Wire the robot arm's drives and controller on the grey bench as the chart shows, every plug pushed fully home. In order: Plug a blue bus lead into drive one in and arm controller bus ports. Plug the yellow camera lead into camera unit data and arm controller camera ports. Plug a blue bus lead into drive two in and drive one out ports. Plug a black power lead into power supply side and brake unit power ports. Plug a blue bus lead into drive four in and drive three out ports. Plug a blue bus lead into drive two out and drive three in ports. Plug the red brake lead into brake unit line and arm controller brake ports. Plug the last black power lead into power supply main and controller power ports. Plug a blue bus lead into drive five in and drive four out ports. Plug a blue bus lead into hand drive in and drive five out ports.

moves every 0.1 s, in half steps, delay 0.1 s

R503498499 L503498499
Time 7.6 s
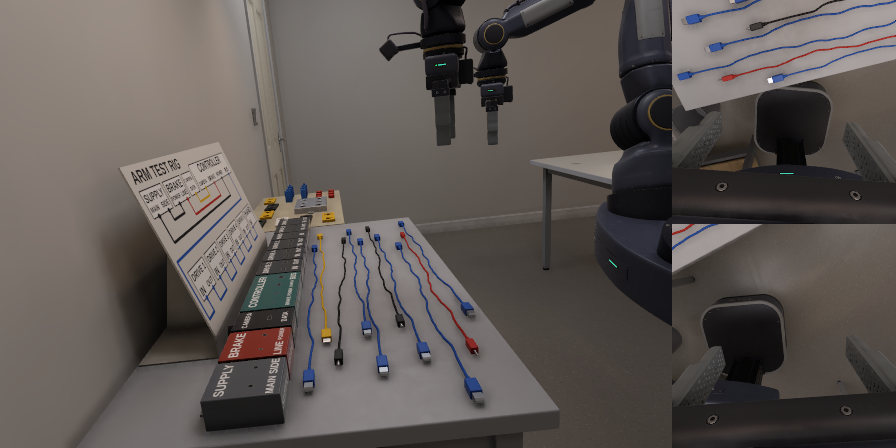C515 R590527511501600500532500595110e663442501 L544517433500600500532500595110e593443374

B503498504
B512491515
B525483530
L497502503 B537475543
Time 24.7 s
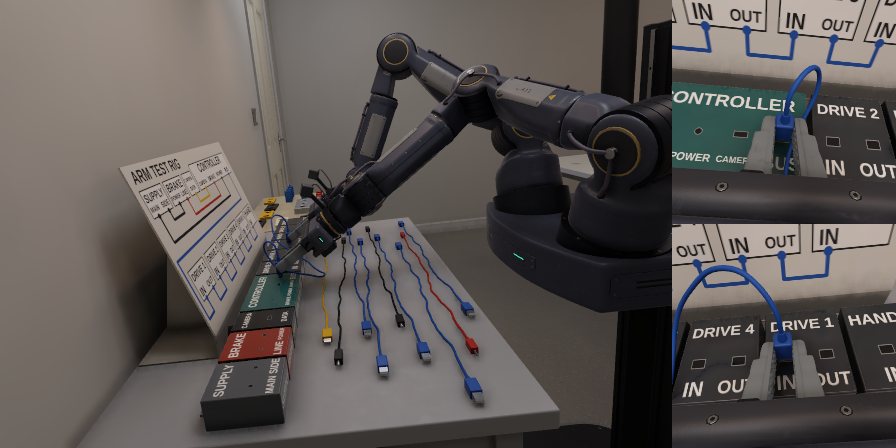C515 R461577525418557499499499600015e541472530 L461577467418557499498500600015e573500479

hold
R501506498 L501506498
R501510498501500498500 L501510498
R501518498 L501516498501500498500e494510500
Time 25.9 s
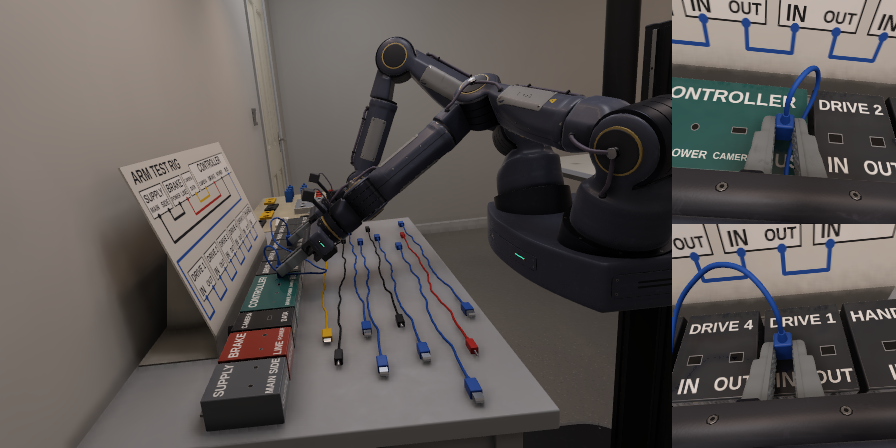C515 R461579525417556499498499600015e540474531 L461578467418557498498500600015e574503480

R501498498 L501500496
hold
R501498498500500500500
R503496497
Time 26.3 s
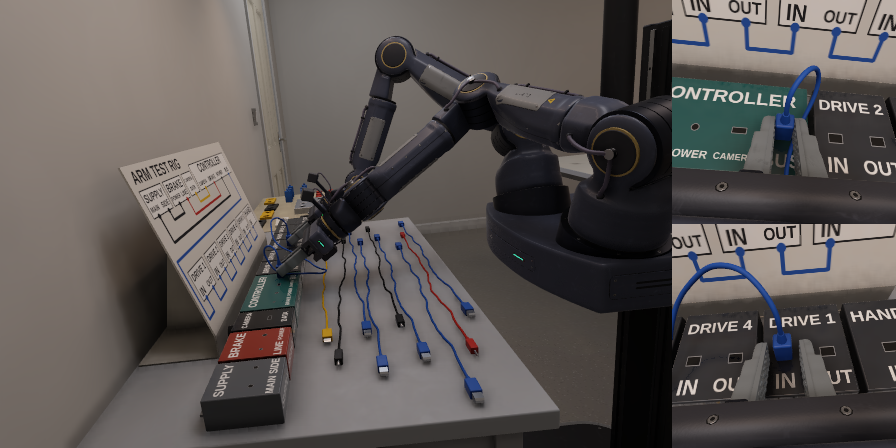C515 R461579525418557499498499600027e540473531 L461579467418557498498500600027e574502480

hold
hold
L503498499
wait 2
R511494499 L511494499
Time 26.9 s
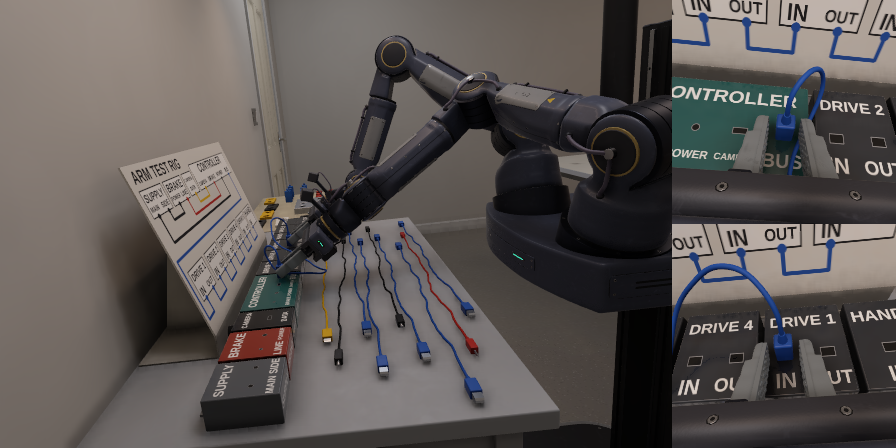C515 R461579525418557499498499600027e540473531 L461578467418557498498500600027e574502480

R521488499 L520488498
R534478498503498497500 L534480500497504497500
R542472499508494494500 L544474500494506494500
R549470499517484487500 L551470499486514485500
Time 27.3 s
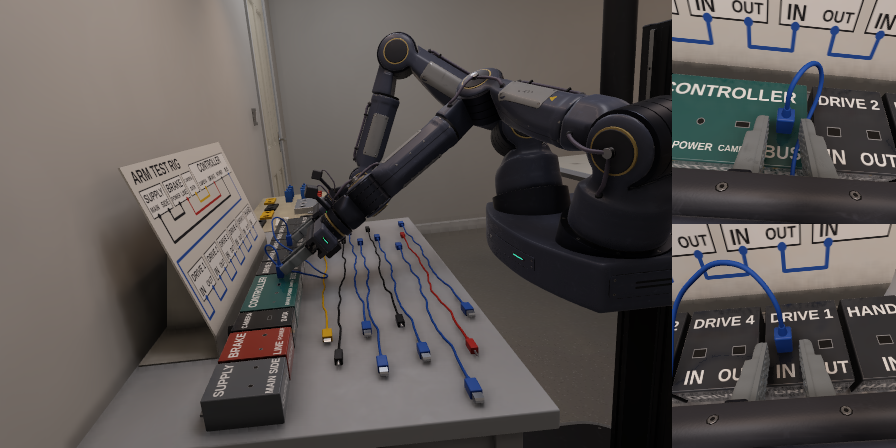C515 R466576525419558499497498600027e544468531 L465576467419558499500501600027e578497480

R553472498524476478500 L555472499478522476500
R551472498531470470500 L553476498472528468500
R551472498536466465500 L551476499469532465500e410348330
R547474503539464464500 L545470496467534464500e402382309
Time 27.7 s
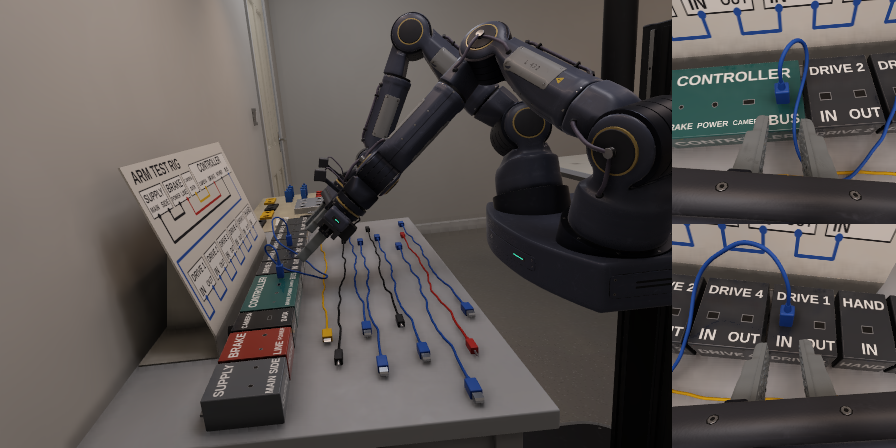C515 R476570525430571497478483596027e555457528 L476571467430572500517516597027e569469459

R543478510538464466500 L541470490467536464500
R530482524537464464500 L534478473466536462500
R515488538536464465500 L524490457466536462500
R504494554536464465500 L515502442466536462500
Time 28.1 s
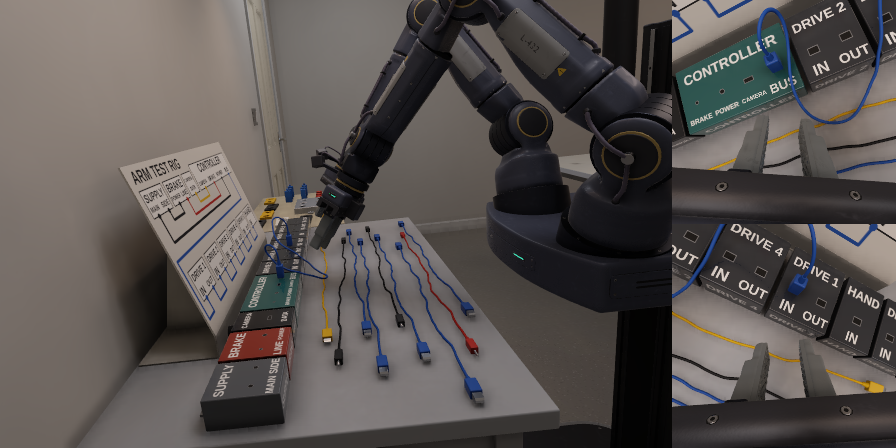C515 R483566529450587503449468580027e561453528 L484566464450586496545530584027e554459429

R499498561539464464500 L507508433466536462500
R495500561539464464500 L504508428466534462500
R494498565539464464500 L505508426464536461500
R493496567538464466500 L505506426464536461500
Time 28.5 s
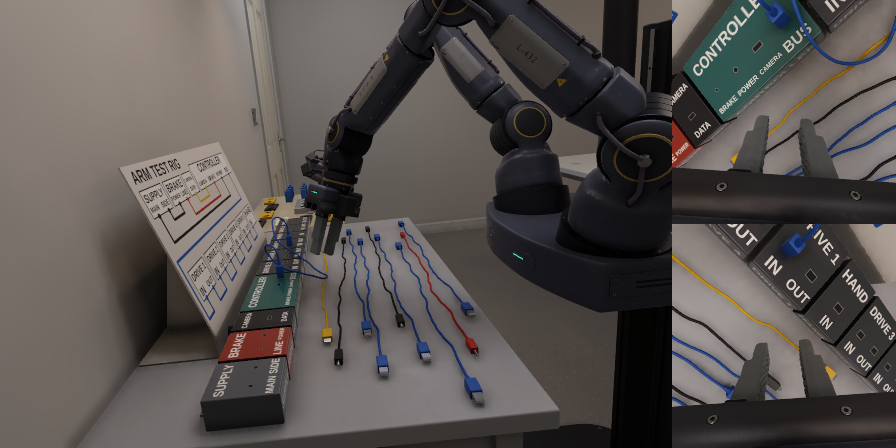C515 R483566541471594517422467554027e556457530 L485568450472595483572532561027e546464417

R493496567538464466500 L505506426464536461500
R493496567538464466500 L505506426464536461500
R491494567538464466500 L503504425464536463500
R491494567538464466500 L502504427465536464500
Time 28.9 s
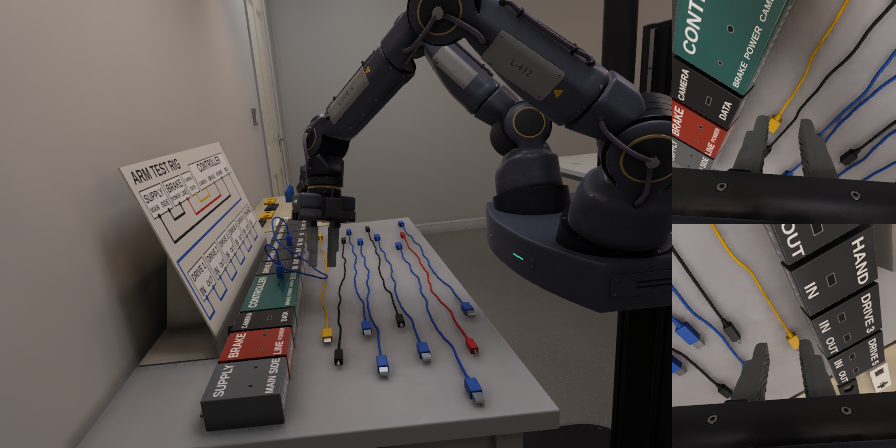C515 R481565555487592536405478523027e549462529 L486569436492593464592521533027e540470415

R492498563536466467500 L502506429467532466500
R494510553529472474500 L503518440473528472500
R495526536523480480500 L501532456480520479500
R500544521514488490500 L502548475487512487500
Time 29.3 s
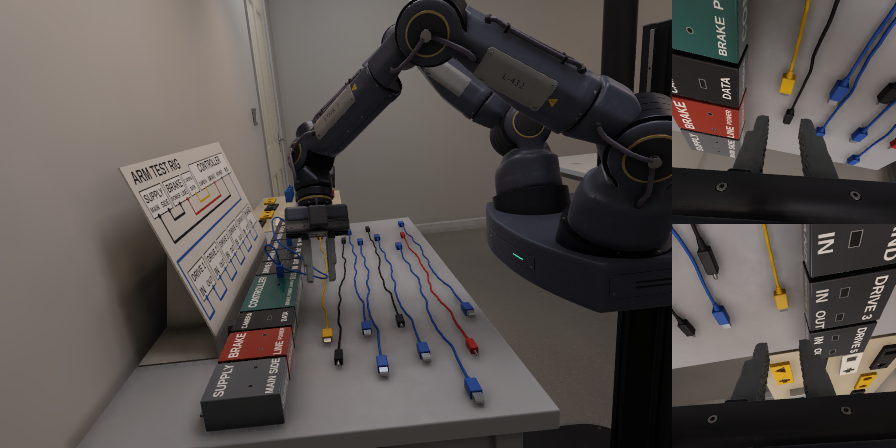C515 R479566567496584554400496499027e542469527 L486572423501584446600504509027e536477417

R499554508 L502556488
R502546501 L503548497
R503534499500500500500 L503534499
R503514497 L500514500
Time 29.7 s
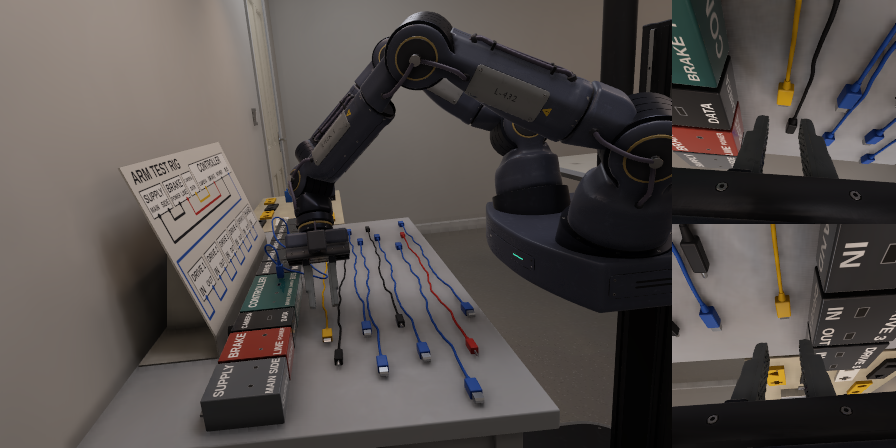C515 R479576569497582557400500495027e537475526 L486582421503582443600500506027e532483419

R503504499
L503500499
hold
hold
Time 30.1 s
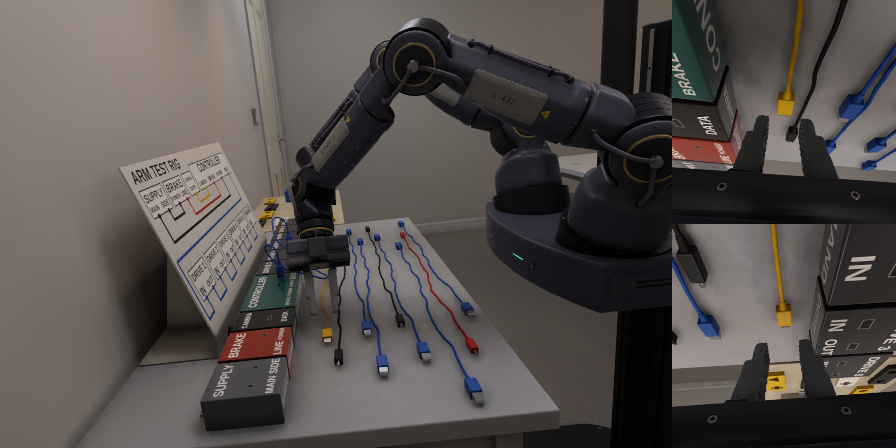C515 R479578569497582557400500495027e537475526 L486583421503582443600501506027e532484419

R499500508 L502504492500502500500
R498504518 L502512486
R499516523 L504522482500502500500
R500528519 L506530483501502498500
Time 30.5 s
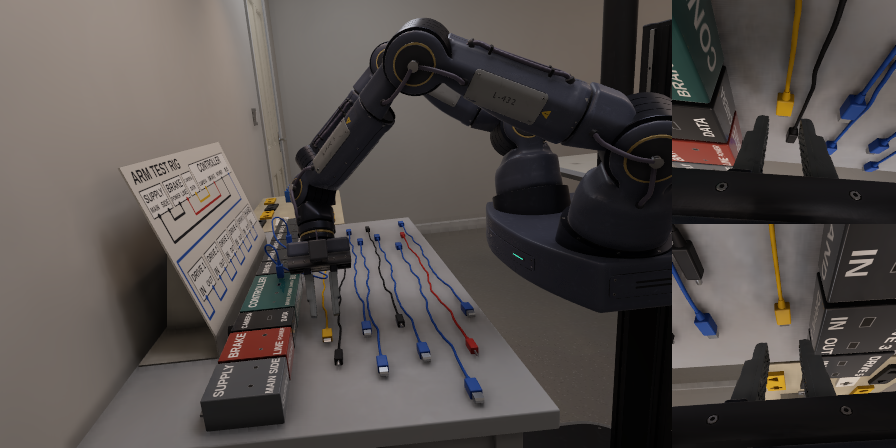C515 R478579572497582557400500495027e536477527 L486585419502582443600501505027e532484418

R501538511 L504530487
R501542503 L502526492500502500500
R503540499 L503518499
R503534499 L502514501
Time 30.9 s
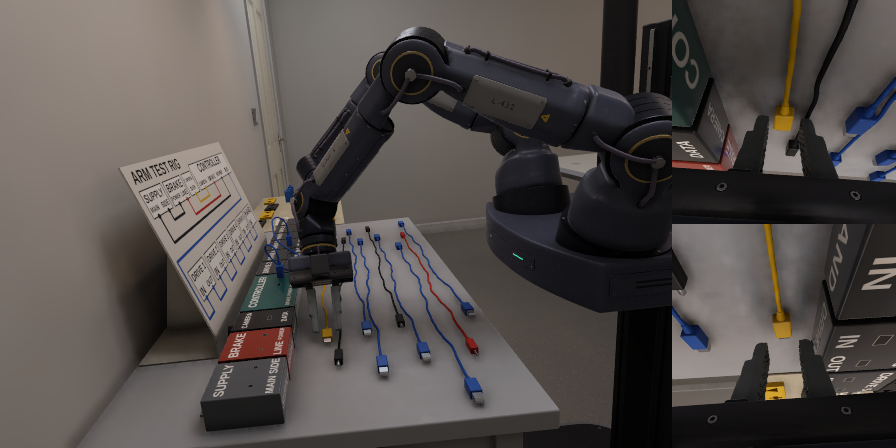C515 R478587574497582557400500495027e533483528 L486591417502582443600500503027e530487418

R503522499
R501514498
hold
hold
